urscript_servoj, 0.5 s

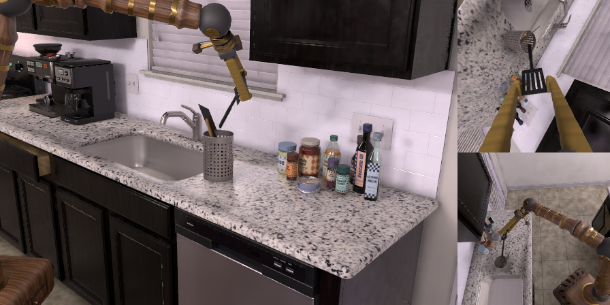R joints -12 15 88 48 62 -16, 837 382 403, 19 71 -67, -25 70 67, 74. Camera 981 -1225 684, -11 94 -31, 99 12 1
servoj([-0.2019, 0.2545, 1.5303, 0.8447, 1.0837, -0.2777])
rq_move(121)

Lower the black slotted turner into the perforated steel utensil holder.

servoj([-0.3215, 0.2231, 1.4735, 0.7118, 1.0869, -0.4443])
rq_move(154)
